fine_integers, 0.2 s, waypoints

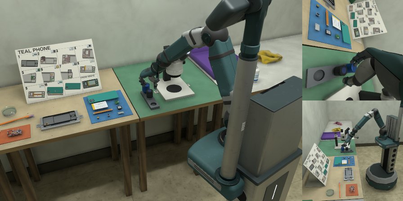R 632 28 101, 13 -28 -95, 91 42 0, 51, tips 15 13 124, 21 80 126, 4 80 126. Base. Camera -525 818 947, 68 -47 -56, -58 -82 -2
63199,2813,10058,15405,24224,-2411,5125,1491,1346,12447,2141,7985,12557,416,7958,12557,0,0,0

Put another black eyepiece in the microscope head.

63132,2891,10048,15404,24224,-2412,5148,1500,1355,12449,2139,7995,12556,418,7950,12560,-8,0,1
